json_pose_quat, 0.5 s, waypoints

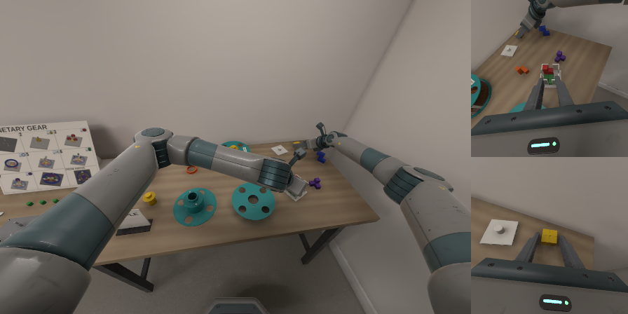R 917 -393 20, 71 28 -64, 36 -93 0, 54. L 534 -224 132, 50 -49 -71, -70 -71 -1, 30. Base. Head 0 41. Camera 141 -2 607, 75 0 -66, 0 -100 0
{"right": {"position": [0.917, -0.393, 0.020], "rotation": [0.080, -0.891, -0.166, -0.416], "gripper": 0.054}, "left": {"position": [0.534, -0.224, 0.132], "rotation": [0.142, 0.855, -0.352, 0.354], "gripper": 0.030}, "base": [0.000, 0.000, 0.000], "head": [0.001, 0.721]}

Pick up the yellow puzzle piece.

{"right": {"position": [0.917, -0.393, 0.021], "gripper": 0.035}, "left": {"gripper": 0.059}, "head": [-0.001, 0.721]}
